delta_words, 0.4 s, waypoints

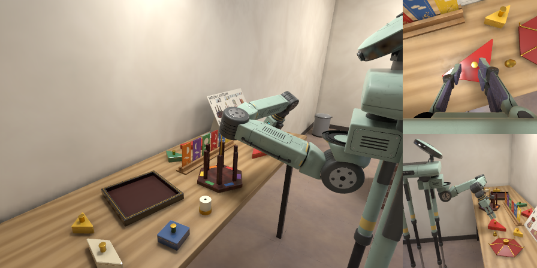R 319 423 1108, -29 87 39, 81 1 59, 36. Base. Camera 517, 0 34 94, 100 0 0

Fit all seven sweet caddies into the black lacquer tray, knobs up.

R right 3 down 3 away 3 ccw 2 tipright 1 B500500500
